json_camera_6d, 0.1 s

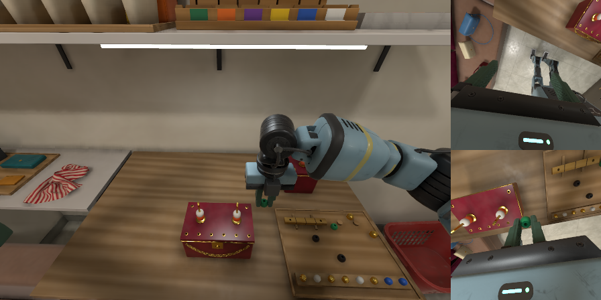R 105 139 482, 0 80 60, 100 1 -2, 21. L -326 103 201, 0 80 60, 99 -7 9, 110. Base. Head -7 37. Camera 1409, 0 -80 -60
{"right": {"position": [0.105, 0.139, 0.482], "rotation": [0.025, -0.601, 0.799, 1.000, 0.013, -0.022], "gripper": 0.021}, "left": {"position": [-0.326, 0.103, 0.201], "rotation": [-0.119, -0.600, 0.791, 0.993, -0.072, 0.095], "gripper": 0.110}, "base": [0.000, 0.000, 0.000], "head": [-0.121, 0.650]}

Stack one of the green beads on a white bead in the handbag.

{"right": {"position": [0.053, 0.125, 0.475], "rotation": [0.025, -0.602, 0.798, 1.000, 0.015, -0.020], "gripper": 0.000}, "left": {"position": [-0.326, 0.103, 0.201], "rotation": [-0.119, -0.600, 0.791, 0.993, -0.073, 0.094], "gripper": 0.110}, "base": [0.000, 0.000, 0.000], "head": [-0.122, 0.650]}
